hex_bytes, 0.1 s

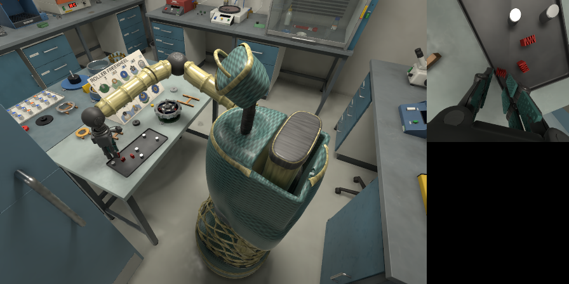R -494 794 648, -1 100 0, 30 0 -95, 28. Base. Camera 837, 1 74 68, 100 -2 0

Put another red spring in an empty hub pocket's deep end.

800800800800800800BF4800800800
